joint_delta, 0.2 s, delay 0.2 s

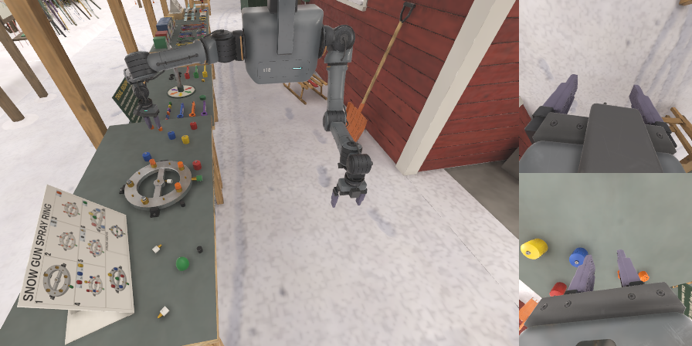R joints 86 66 117 89 66 -1 -58, -74 -699 97, 0 1 -100, -13 -99 -1, 41. L joints 20 -1 -5 82 4 -102 2, 542 206 48, 0 0 -100, 0 -100 0, 94. Torso joints 528. Base. Camera 1157 -175 832, -73 4 -69, 8 100 -3

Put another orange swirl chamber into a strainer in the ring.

R482656563387460560443500 L500500499500500500500500
